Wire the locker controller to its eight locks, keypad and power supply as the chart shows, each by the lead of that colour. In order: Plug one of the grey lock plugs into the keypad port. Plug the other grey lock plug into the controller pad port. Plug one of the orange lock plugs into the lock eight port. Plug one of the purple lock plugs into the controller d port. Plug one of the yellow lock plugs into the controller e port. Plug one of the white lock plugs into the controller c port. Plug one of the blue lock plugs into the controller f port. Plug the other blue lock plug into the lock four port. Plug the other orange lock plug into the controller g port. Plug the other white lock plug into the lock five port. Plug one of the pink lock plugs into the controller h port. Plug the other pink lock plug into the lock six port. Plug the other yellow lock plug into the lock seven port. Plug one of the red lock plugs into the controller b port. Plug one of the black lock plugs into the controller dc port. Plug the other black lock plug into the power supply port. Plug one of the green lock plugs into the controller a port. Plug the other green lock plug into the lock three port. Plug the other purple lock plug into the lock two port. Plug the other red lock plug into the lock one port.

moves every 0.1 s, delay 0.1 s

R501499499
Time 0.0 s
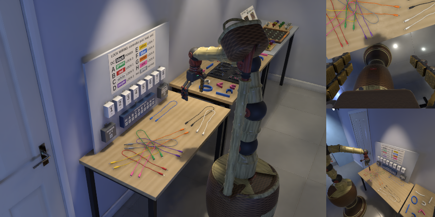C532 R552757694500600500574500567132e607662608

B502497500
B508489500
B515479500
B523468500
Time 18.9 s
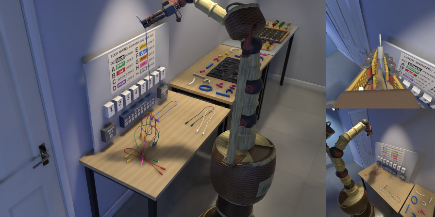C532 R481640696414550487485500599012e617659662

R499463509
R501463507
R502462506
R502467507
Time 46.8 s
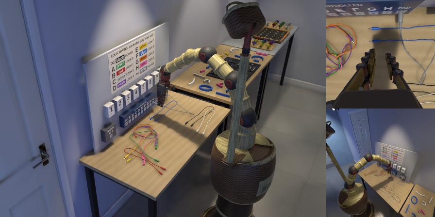C532 R503821771492600505552500585025e572694707

R490489440496500495540
R491488441496500495540
R491488441496500495540
R490489441496500494540
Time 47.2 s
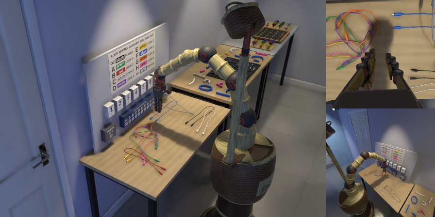C532 R498816744500600501552499585025e571688696

R489489440496500494540
R489489441495500495540
R490488441495500495540
R492489446496501495540
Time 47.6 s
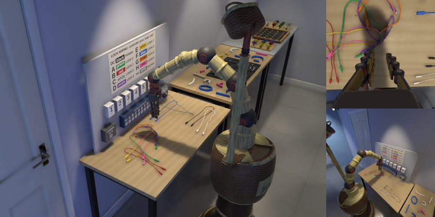C532 R494813722507600496552499585034e568686685

R493491454497501496540
R495494468497500497540
R498496485498500499540
R500498497499500500540
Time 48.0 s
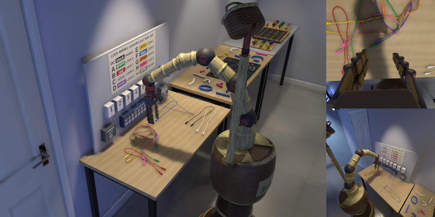C532 R491810708511599494553499585073e566685680

R502499500499500500540
R501499500499500500540
R501498499500500500540
R501498499500500500537
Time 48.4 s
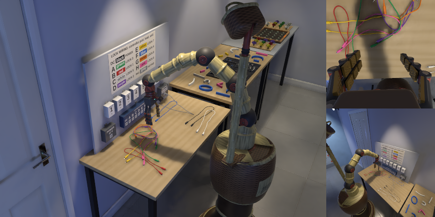C532 R491810708512599493552500585109e566685680

hold
hold
hold
hold
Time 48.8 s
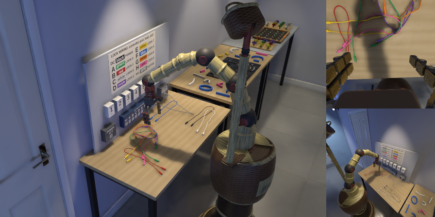C532 R491811708512599493552500585132e566685680

R503501498501489502460
R504504496501477503460
R505506495501469504460
R505506495501466504500
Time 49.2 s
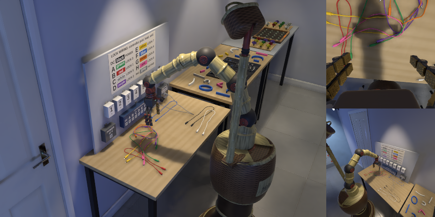C532 R492813707510599497527500596128e567684678

R505507494501465505460
R505508494500464505460
R505507494499464505460
R504507494499464504460
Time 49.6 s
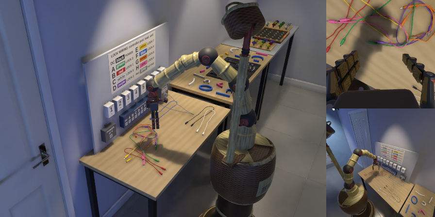C532 R494817705504600500474501597095e570683676

R504507494499464504460
R505508493498464504460
R505507493497465504460
R505507494496464503460
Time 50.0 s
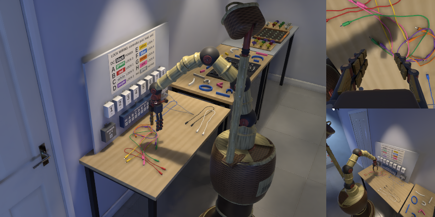C532 R495820702498600498429500571058e571682676

R505507494496464503467
R505507494496465503500
R505505494496469502500
R504504495497475501500
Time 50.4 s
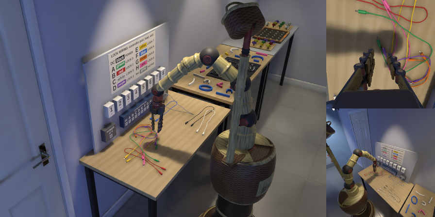C532 R496824699498600491404500528025e571684677

R503502497498486501500
R502500499499495500500
R502498500
hold
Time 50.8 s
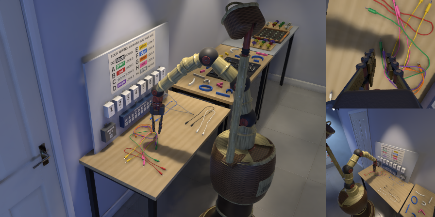C532 R497825699499599489401501515025e570685678

hold
hold
R502498500
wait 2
R501514497500500500495
R501531494
R501544492501500500500
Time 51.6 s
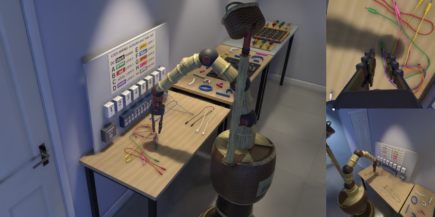C532 R497829698499599489401501516025e567688679

R499545492501500501500
R501545493
R501541496
R502532498
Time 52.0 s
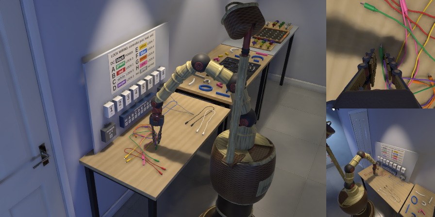C532 R496848695499599490401501516020e557698680

R501521500
R501509500
R502502500
hold
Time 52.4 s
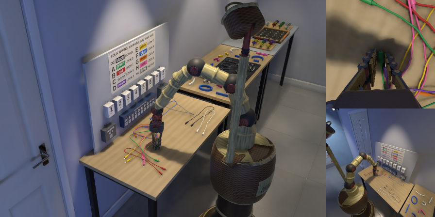C532 R496857695499599490401500516020e555702681

R501498500500500501494
hold
hold
hold
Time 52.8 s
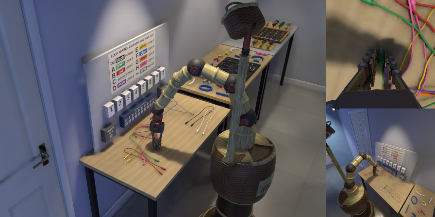C532 R496857695498599490401500516020e555702681

hold
hold
R502498501
R503498508
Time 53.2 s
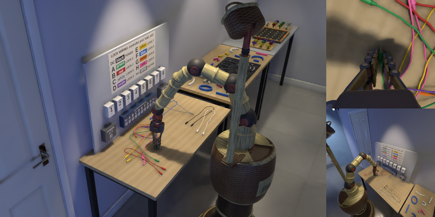C532 R496857695498599490401500516014e555702682

R504499514
R503500511
R502502504
hold
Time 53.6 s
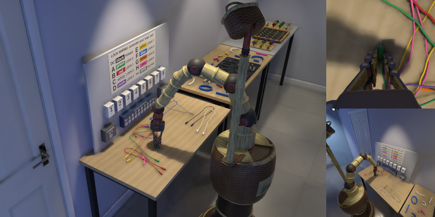C532 R497857699498599489401500516014e555702684

R501500499
hold
hold
R501500499500500500486
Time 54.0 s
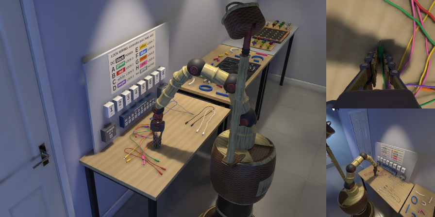C532 R497857699498599490401500516014e555702684

hold
hold
hold
hold
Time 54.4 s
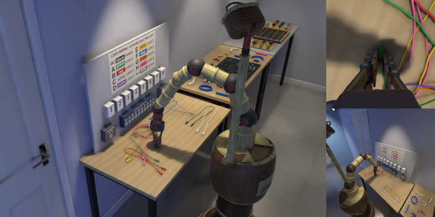C532 R497857699499600490401500516013e555703684

hold
hold
hold
hold
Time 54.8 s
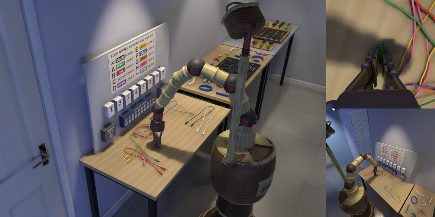C532 R497858699499600490401500516011e555703684

hold
R502480502500502501500
R504459504500504501500
R508439502499510501500
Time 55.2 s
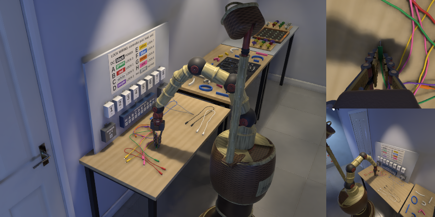C532 R497850700497599490402499518011e559697683

R514432497499517500500
R515427494499521500500
R516428492499523499500
R515429492498524499500
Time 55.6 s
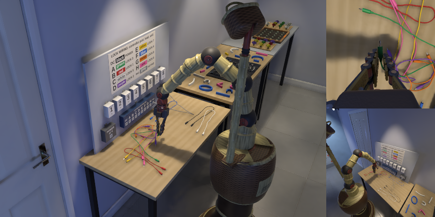C532 R503821698493599491411498545011e578680676

R515429492498525499500
R515428493498524500500
R514428493498523500500
R512428495498521500500
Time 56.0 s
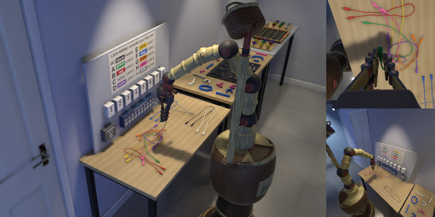C532 R509792695489599492431498573011e599668667

R508428496498518500500
R505427498498516500500
R502426500498514501500
R499426502498512502500
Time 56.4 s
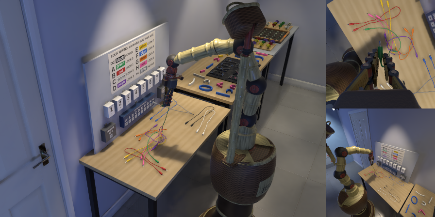C532 R511763694485599492451499587011e614662661

R498426503499510502500
R497427503499509502500
R496427503499508502500
R495427504498508503500
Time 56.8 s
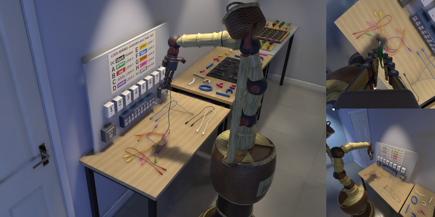C532 R509729695481598493464499593011e619660659

R495426504498508503500
R496427504499508503500
R496427504499508503500
R496427504499508503500
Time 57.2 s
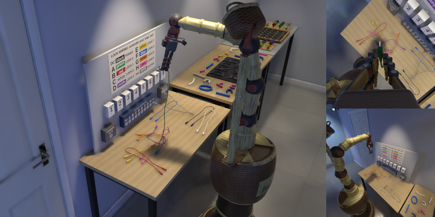C532 R507703697476597494474500597011e617659660

R496426504499508503500
R495427504500508503500
R496430504500507503500
R497439503499506503500
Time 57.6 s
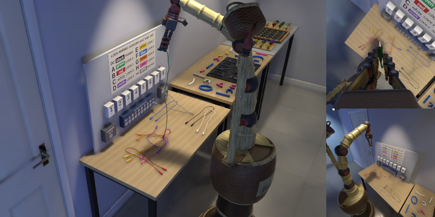C532 R504673699472596496485499599011e606660665

R498452502499506503500
R499472501
R501489500
hold
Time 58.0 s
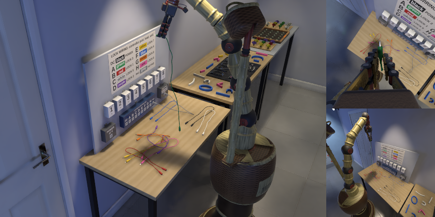C532 R503660699469595497490500599011e597662669

hold
hold
hold
hold
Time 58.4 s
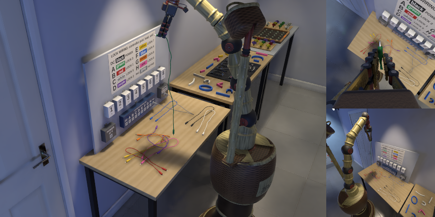C532 R503660699469595497490500599011e597662669

R502499500
hold
hold
hold
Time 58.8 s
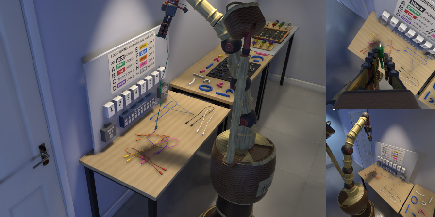C532 R503660699469595497490500599011e597662669

hold
hold
hold
hold
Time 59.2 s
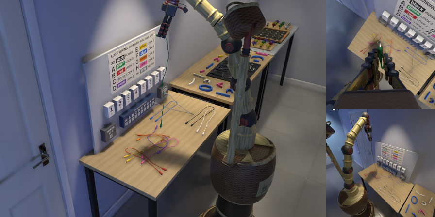C532 R503660699469595497490500599011e597662669

hold
hold
hold
hold
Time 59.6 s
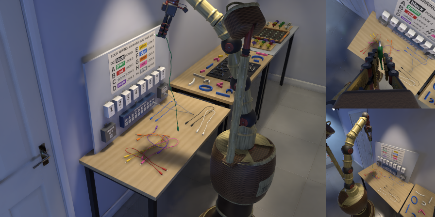C532 R503660699469595497490500599011e597662669

hold
hold
hold
hold
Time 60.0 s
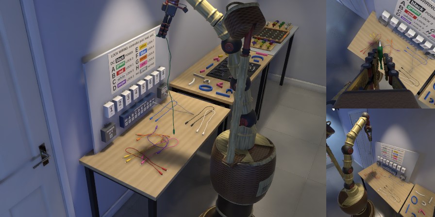C532 R503660699469595497490500599011e597662669

hold
hold
hold
hold
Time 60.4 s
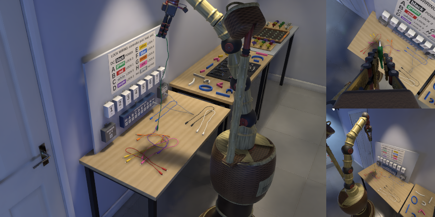C532 R503660699469595497490500599011e597662669

hold
hold
hold
hold
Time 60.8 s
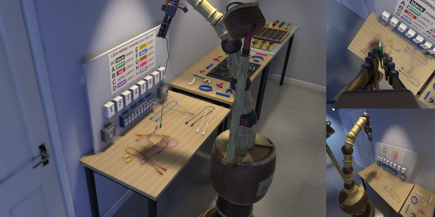C532 R503660699469595497490500599011e597662669

hold
hold
hold
hold
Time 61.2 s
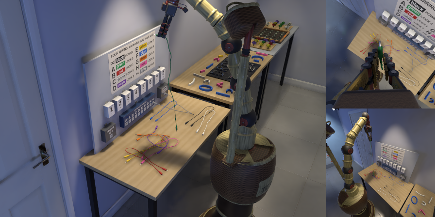C532 R503660699469595497490500599011e597662669

hold
hold
hold
hold
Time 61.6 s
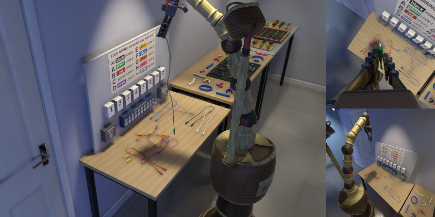C532 R503660699469595497490500599011e597662669

hold
hold
hold
hold
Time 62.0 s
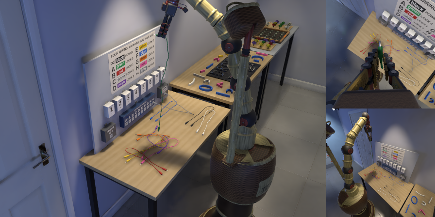C532 R503660699469595497490500599011e597662669

hold
hold
hold
hold
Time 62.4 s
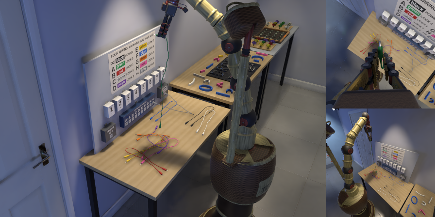C532 R503660699469595497490500599011e597662669

hold
hold
hold
hold
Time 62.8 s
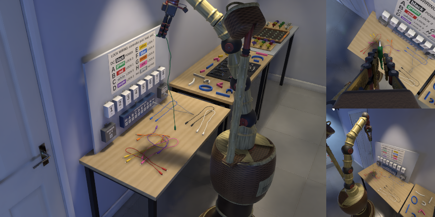C532 R503660699469595497490500599011e597662669

hold
hold
hold
hold
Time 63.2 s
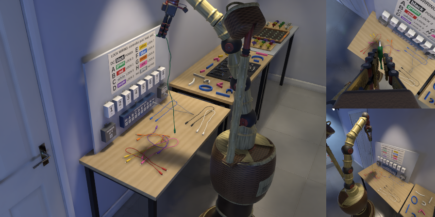C532 R503660699469595497490500599011e597662669

hold
hold
hold
hold
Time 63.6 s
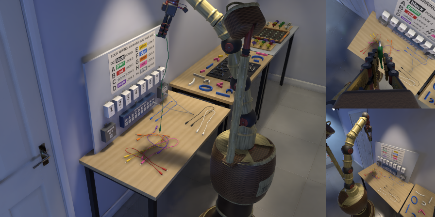C532 R503660699469595497490500599011e597662669

hold
R502506490
R502513480500499500500
R503516474501498500500
